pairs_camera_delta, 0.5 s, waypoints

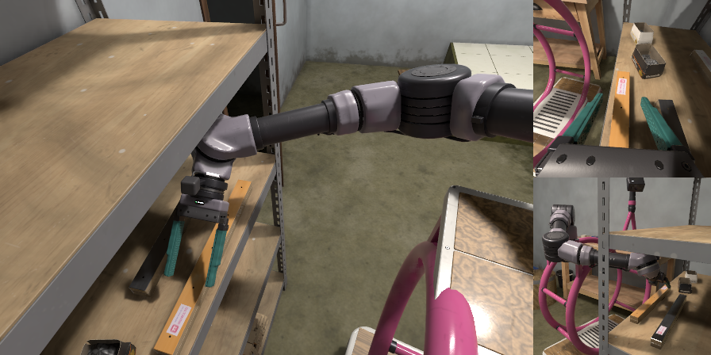R -136 172 537, -18 98 -11, -96 -15 25, 70. Camera 560, -7 -71 -70

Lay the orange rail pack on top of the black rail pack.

position x=+8 y=+27 z=+49 rotation rx=+6.4 ry=+0.8 rz=-1.5
